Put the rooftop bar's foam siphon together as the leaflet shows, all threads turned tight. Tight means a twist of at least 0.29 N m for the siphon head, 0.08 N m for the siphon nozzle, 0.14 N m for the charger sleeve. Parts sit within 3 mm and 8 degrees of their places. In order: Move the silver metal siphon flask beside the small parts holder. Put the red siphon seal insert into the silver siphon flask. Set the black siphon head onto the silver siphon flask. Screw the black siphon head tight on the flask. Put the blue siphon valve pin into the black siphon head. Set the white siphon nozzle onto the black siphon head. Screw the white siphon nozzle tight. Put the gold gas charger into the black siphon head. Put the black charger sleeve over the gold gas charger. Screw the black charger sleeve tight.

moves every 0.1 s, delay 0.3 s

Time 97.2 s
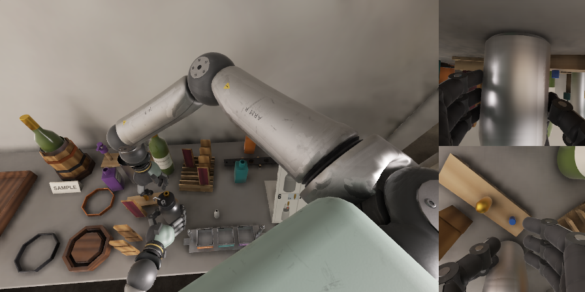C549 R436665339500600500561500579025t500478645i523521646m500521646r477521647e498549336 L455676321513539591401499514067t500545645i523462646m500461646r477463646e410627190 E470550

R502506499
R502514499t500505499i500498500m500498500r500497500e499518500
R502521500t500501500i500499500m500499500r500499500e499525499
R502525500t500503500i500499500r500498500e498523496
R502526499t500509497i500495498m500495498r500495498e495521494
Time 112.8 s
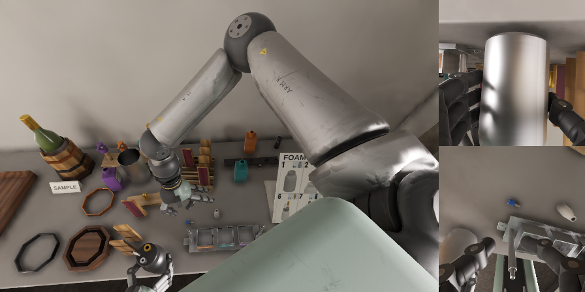C549 R467658315509599486585500552028t500473645i523600631m500519646r477600631e514538344 L449674279512540591401499514067t500545645i523461647m500461646r477463646e399608163 E470550

R500511499497471496500t500502500i500504497e478512490
R500511499497471496500r500502498e475510486
R500510500498473496500i500503497r500505496e478512487
R501509500499476496500i500501499e481512488
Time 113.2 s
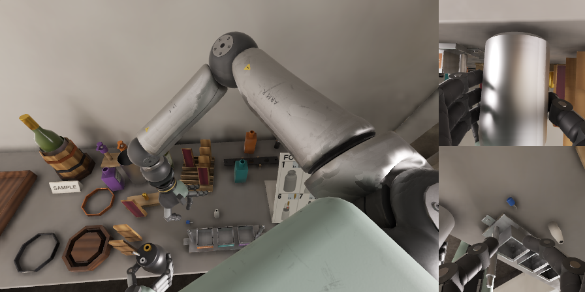C549 R467663314521597487554500584026t500476645i523600632m500520646r477598633e506544341 L449674279512540591401499514067t500545645i523461647m500461646r477463646e399608163 E470550

R501509499499480496500
R501510499499485497500
R501509499500492499500r500502498
R502507500e499510500
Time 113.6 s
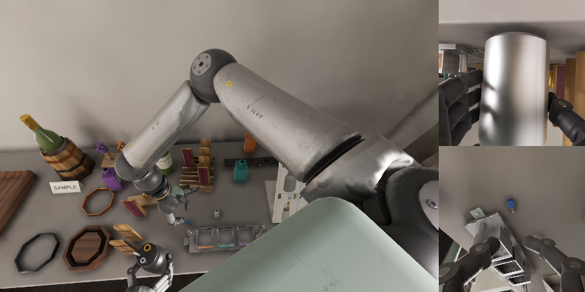C549 R467668314531595494520500598025t500477645i523603629m500521646r477601631e497548335 L449674279512540591401499514067t500545645i523461647m500461646r477463646e399608163 E470550

R502504500
Rr500502498
Rr500503497
hold
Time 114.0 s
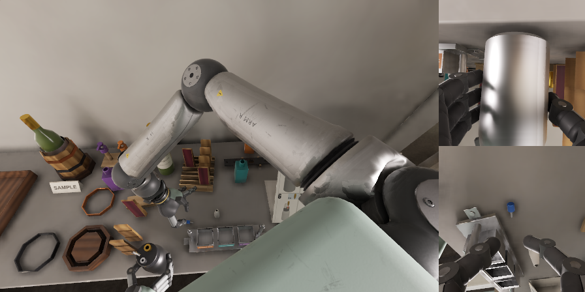C549 R467671314533594496513500599025t500477645i523603629m500521646r477601631e495551334 L449674279512540591401499514067t500545645i523461647m500461646r477463646e399608163 E470550

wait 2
R501506500500499500500t500501500r500502498
R500514500t500504499i500497502m500495499r500500499
R500521499500499500500t500501500i500499500m500499500r500502498e498521496
R499524499500499501500t500502500m500498500e502528498
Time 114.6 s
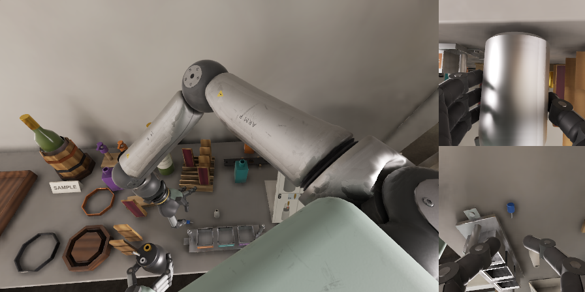C549 R467672315533594496513500599025t500477645i523603629m500521646r477601631e495552334 L449674279512540591401499514067t500545645i523461647m500461646r477463646e399608163 E470550

R500524499t500504499i500498502m500495499r500501499
R501522500t500500501i500501500m500500501r500504496
R501517500t500499500
R501510500i500502499m500503501r500504496
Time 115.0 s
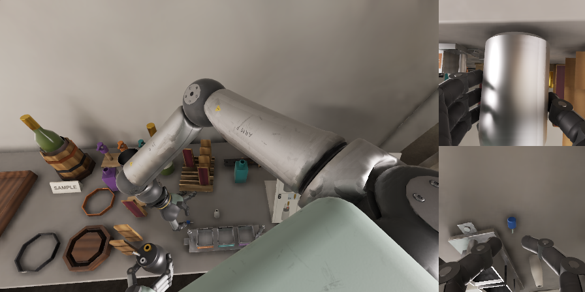C549 R467683314533594496512500599020t500480645i523601630m500518646r477599632e494562332 L449674279512540591401499514067t500545645i523461647m500461646r477463646e399608163 E470550

R501505499t500499500
R502502499
Ri500501499
Rr500507494
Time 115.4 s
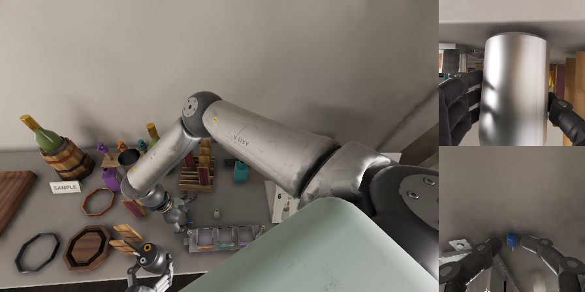C549 R466688315532595496512500599021t500479645i523602630m500519647r477598633e493567330 L449674279512540591401499514067t500545645i523461647m500461646r477463646e400608163 E470550

hold
Rr500504496
R501500500
hold
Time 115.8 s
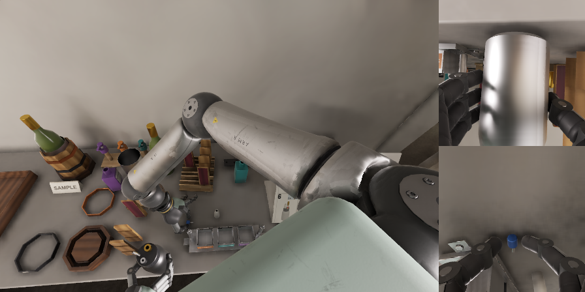C549 R467689314532595496512500599022t500479645i523601631m500519647r477601630e493567330 L449674279512540591401499514067t500545645i523461647m500461646r477463646e399608163 E470550

R501499500501500500500r500504497
R501499500502500500500r500504496
R501499500503499500500
R501499500503500500500r500503497e498504498
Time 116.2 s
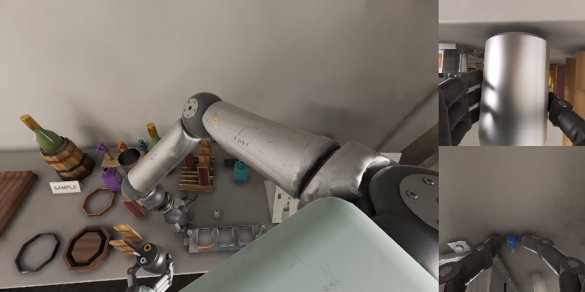C549 R466689315532595497512499599022t500479645i523601631m500519647r477599632e493567330 L449674279512540591401499514067t500545645i523461647m500461646r477463646e399608163 E470550

R501499500503500499500r500502498e500505498
hold
R501500500500500500500
hold
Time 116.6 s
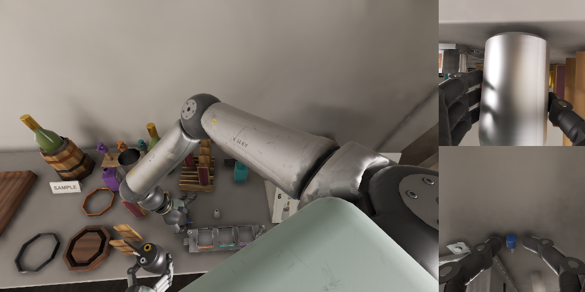C549 R466688315533594501512495599022t500479645i523601631m500519647r477599632e493567330 L449674279512540591401499514067t500545645i523461647m500461646r477463646e399608163 E470550

Rr500502498
hold
Li500517497r500515498
Rr500502498
hold
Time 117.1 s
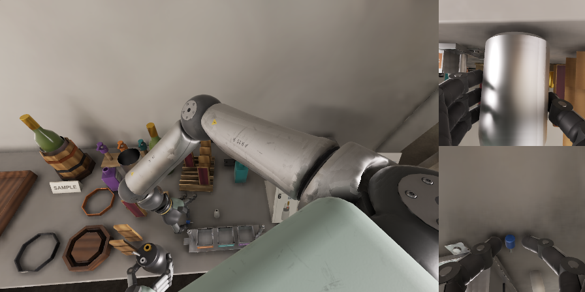C549 R466688315533594501512495599022t500479645i523601631m500519647r477597634e493568330 L449674279512540591401499514067t500545645i523461647m500461646r477463646e399608163 E470550

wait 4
Rt500503500m500496500r500507494
Rt500505500m500494500
hold
Rt500505500m500494500
Rt500505500m500494500
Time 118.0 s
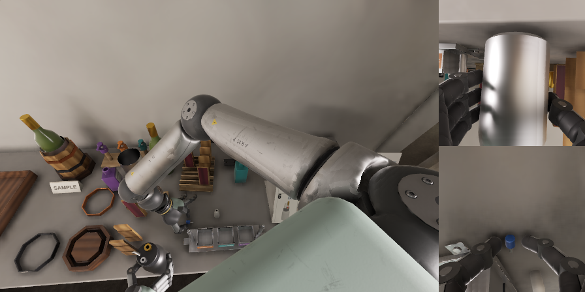C549 R466688315533594500512495599020t500480645i523601631m500518647r477598634e493568330 L449674279512540591401499514067t500545645i523461647m500461646r477463646e399608163 E470550

Rt500505500m500494500
Rt500505500m500494500
Rt500501499m500497498
Rt500504498i500499500m500492496r500499500
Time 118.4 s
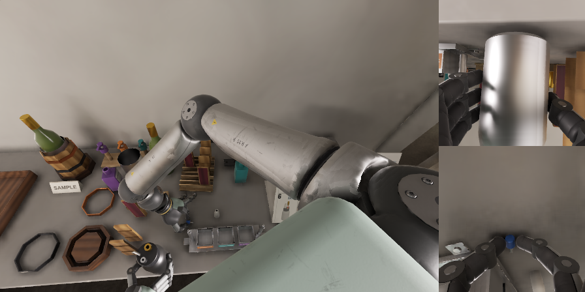C549 R466688315533594501512495599008t500485645i523601631m500511647r477601631e493568330 L449674279512540591401499514067t500545645i523461647m500461646r477463646e399608163 E470550

Rt500507497i500496503m500488494r500496503
Ri500493506r500493505
Rt500505498i500495504m500493497r500495504
Rt500505498
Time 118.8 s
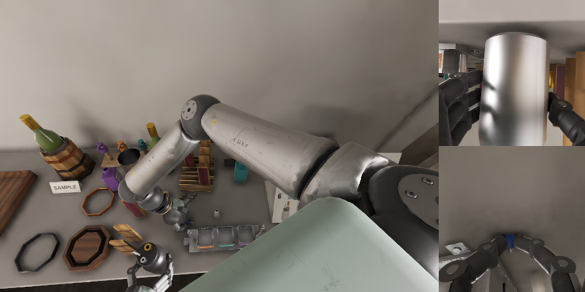C549 R466688315533594501512495599005t500486645i523600632m500509647r477599632e493568330 L449674279512540591401499514067t500545645i523461647m500461646r477463646e399608163 E470550

R501500499m500495498
Ri500501499r500503498
Rt500502499m500497499r500501499
Rt500499500i500501500m500499500r500499500
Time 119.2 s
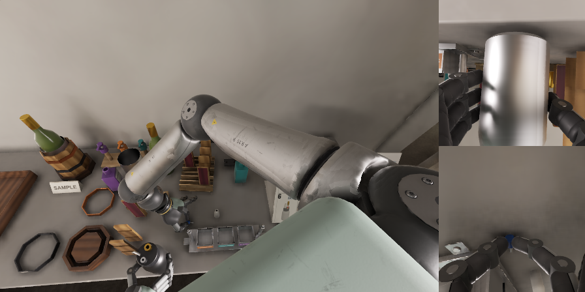C549 R466688315533594501512495599003t500487645i523593637m500508646r477591639e493568330 L449674279512540591401499514067t500545645i523461647m500461646r477463646e399608163 E470550

Rm500501500
Rt500499500i500499501r500499501
Rt500499500m500501500r500498502
Rt500498500m500501500
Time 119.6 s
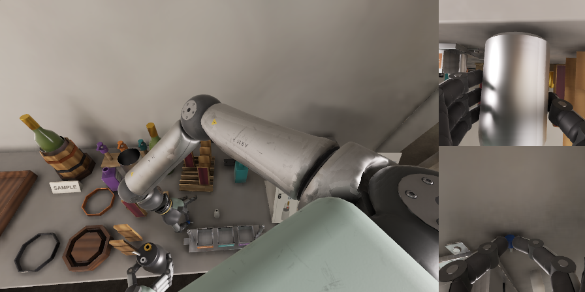C549 R466688315533594501512495599004t500486645i523594636m500508646r477591638e493567330 L449674279512540591401499514067t500545645i523461647m500461646r477463646e399608163 E470550

Rt500494500i500501499m500506500r500501500
Rt500492500i500505496m500511500r500507495
Rt500494500i500507494m500512500r500509493
Ri500508493m500506500
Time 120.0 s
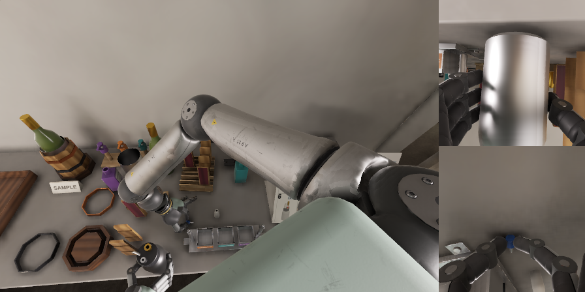C549 R466688315533594501512495599007t500484645i523593637m500510646r477590640e493568330 L449674279512540591401499514067t500545645i523461647m500461646r477463646e399608163 E470550

Ri500507494m500501501r500507494
Rr500507494
Ri500506495r500507494
Rt500499501i500506495r500504496
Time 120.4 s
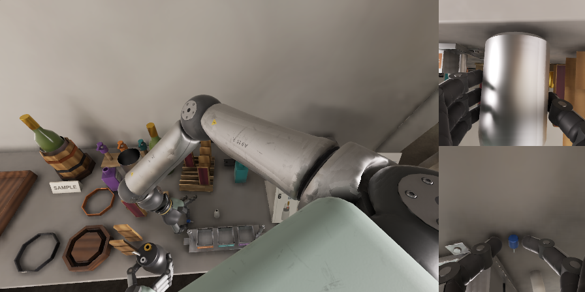C549 R466688315533594501512495599024t500479645i523595635m500520646r477596635e493568330 L449674279512540591401499514067t500545645i523461647m500461646r477463646e399608163 E470550

Ri500504496r500503497
Ri500503497
hold
hold
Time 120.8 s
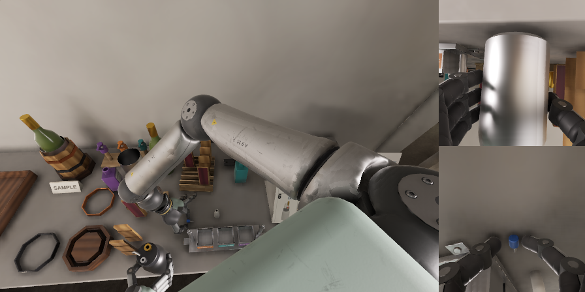C549 R466688315533594501512495599023t500478645i523600631m500519647r477601630e493568330 L449674279512540591401499514067t500545645i523461647m500461646r477463646e399608163 E470550

R502499501498500501500
R502499503497501501500t500501500m500498500
Rt500503500m500499500
Rt500505498i500499501m500494498r500498502
